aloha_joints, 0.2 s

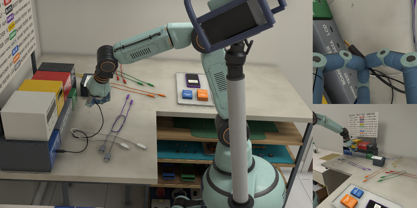R joints -16 5 98 -27 51 -115, 514 59 967, 35 -22 -91, -74 53 -41, 1, tips 0 -8 130, 9 2 133, -8 2 133. Torso joints 114. Base. Camera -55 1137 1683, 24 -83 -51, -95 -31 6
[-0.278, 0.086, 1.713, -0.478, 0.893, -2.007, 0.01, 0.000, -0.008, 0.130, 0.009, 0.002, 0.133, -0.008, 0.002, 0.133, 0.114, 0.000, 0.000, 0.000]

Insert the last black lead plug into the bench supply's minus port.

[-0.339, 0.018, 1.782, -0.436, 0.805, -2.178, 0.00, 0.000, -0.004, 0.127, -0.005, -0.003, 0.122, 0.007, -0.004, 0.122, 0.114, 0.000, 0.000, 0.000]
